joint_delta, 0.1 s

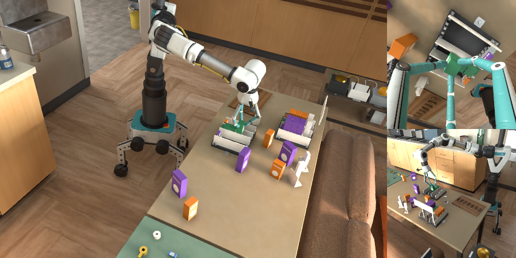R joints -13 114 -2 67 -49 80 -6, 502 -609 917, 3 19 -98, -95 32 3, 27, tips 0 -16 197, 19 10 199, -20 10 199. Torso joints 237. Base. Camera 309 -1765 1781, -1 78 -63, 99 8 8

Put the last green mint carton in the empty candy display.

R497501499500499499500485t500503499i481497494m520496494 B500500500
